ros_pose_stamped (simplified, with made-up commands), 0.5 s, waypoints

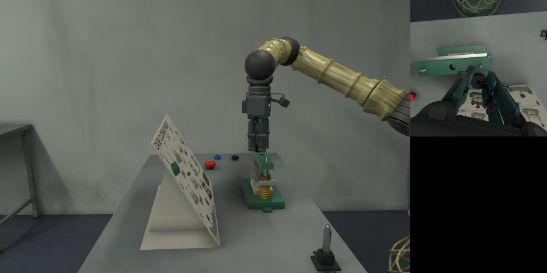R 653 -129 196, 0 0 -100, 50 87 0, 27. Camera 946 785 439, -14 -96 -22, -99 15 -2
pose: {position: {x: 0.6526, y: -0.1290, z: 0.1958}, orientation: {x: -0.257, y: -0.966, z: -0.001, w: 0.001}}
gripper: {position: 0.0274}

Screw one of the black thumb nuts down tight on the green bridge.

pose: {position: {x: 0.6358, y: -0.1202, z: 0.1898}, orientation: {x: -0.258, y: -0.966, z: -0.001, w: 0.000}}
gripper: {position: 0.0108}
